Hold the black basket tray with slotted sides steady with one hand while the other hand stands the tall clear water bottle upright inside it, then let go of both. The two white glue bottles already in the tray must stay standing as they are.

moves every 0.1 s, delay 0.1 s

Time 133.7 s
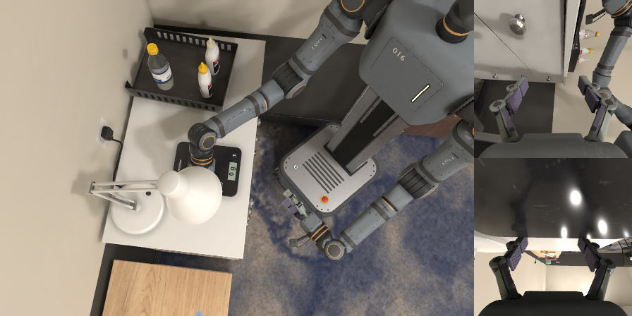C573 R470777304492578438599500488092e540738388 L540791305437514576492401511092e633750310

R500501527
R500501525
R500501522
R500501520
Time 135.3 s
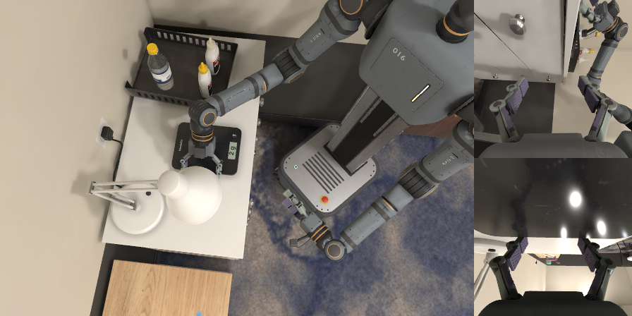C573 R470777320492578438599500488092e540742402 L540791305437514576491401511092e633750310

R509459491496503501500
R519454493493506501500
R531455498491508502500
R539458501491508502500
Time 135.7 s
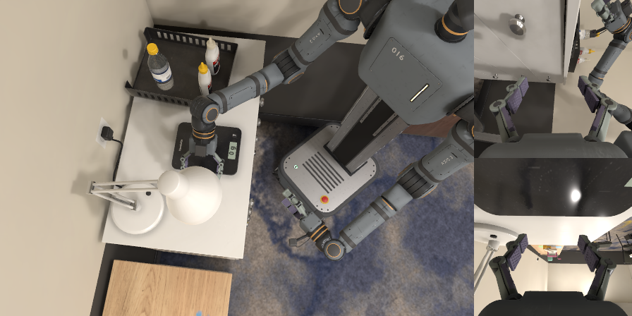C573 R472766318490576436599501485092e541743402 L540791306437514576491401511092e632750310

R545465504492506501500
R548470504493505501500
R548476504494504500500
R546480503494504500500
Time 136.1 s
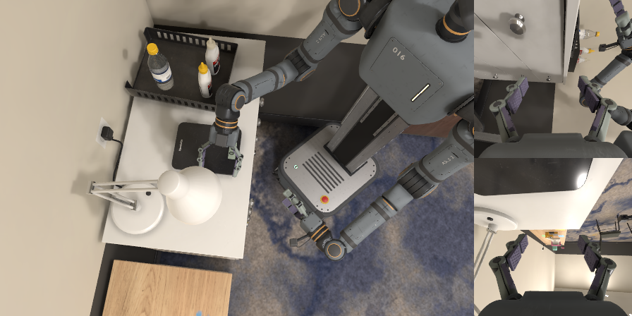C573 R487752319482569430597501476092e552748407 L540791306437514576491401511092e632750310

R539485503496503500500
R530489502497502500500
R518494502
hold
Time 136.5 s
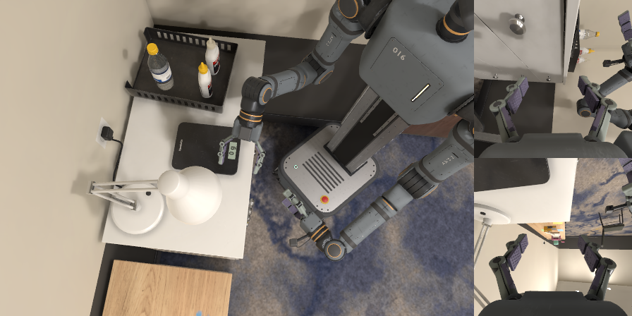C573 R501746320478565427596500472092e566752406 L540791305437514576492401511092e632750310

hold
hold
hold
hold
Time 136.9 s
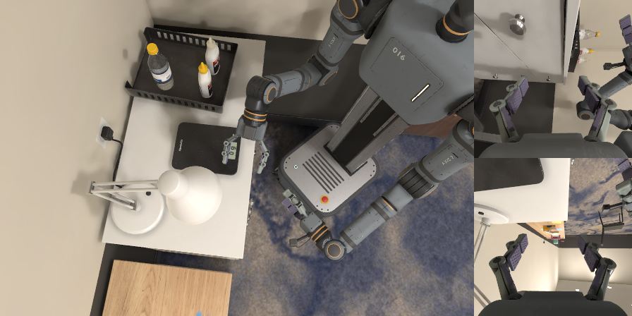C573 R503746320478565427596500471092e569752405 L540791305437514576491401511092e632750310

hold
hold
R501499500
hold
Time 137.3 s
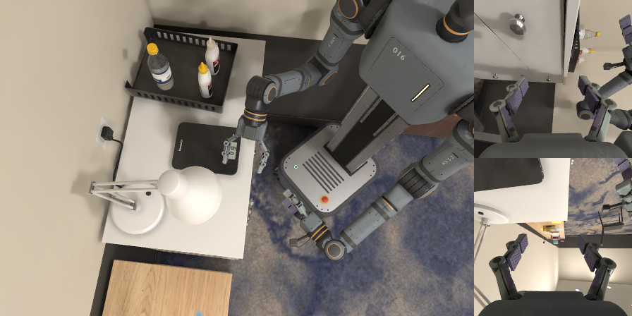C573 R503746320479565427596500472092e568752406 L540791305437514576491401511092e632750310

hold
hold
hold
hold
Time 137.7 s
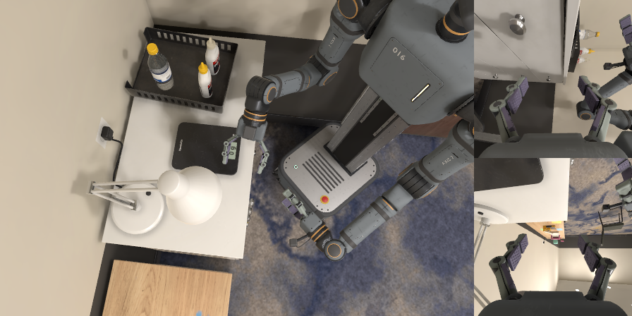C573 R503746320479565427596500472092e569752405 L540791305437514576491401511092e632750310

hold
hold
hold
hold
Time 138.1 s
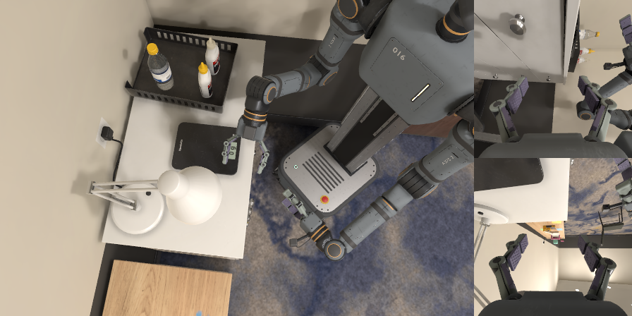C573 R503746320479565427596500472092e569752405 L540791305437514576491401511092e632750310

done
